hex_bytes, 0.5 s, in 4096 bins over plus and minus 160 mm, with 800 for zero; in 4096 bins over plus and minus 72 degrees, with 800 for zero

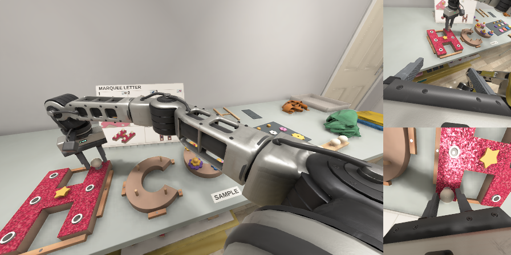R -341 343 325, 0 100 0, -78 0 -63, 40. L -449 183 -96, 23 56 80, 96 0 -28, 110. Base. Head -44 32. Camera 405, 0 52 85, 100 0 0

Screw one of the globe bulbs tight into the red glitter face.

7FD7FB8018007FE49DA29800800800800800800000800800800800800
